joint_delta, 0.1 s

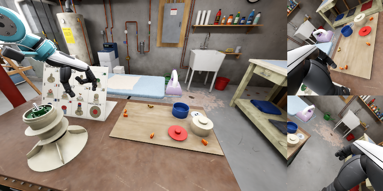R joints 152 65 -75 98 99 -115 35, 397 -368 421, 0 0 -100, 100 0 0, 96, tips 15 -12 123, 21 106 124, 4 106 125. L joints 136 80 -89 112 107 -82 4, 450 337 255, -1 0 -100, -84 54 1, 36, tips 15 -12 125, 15 -82 125, 6 -43 74. Torso joints 208. Base. Head 18 32. Camera 196 28 443, 81 26 -53, 31 -95 0

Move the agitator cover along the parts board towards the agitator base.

R500500500500500500500500 L504408448498468574576501t500500500i500499500m500500500 B500500500
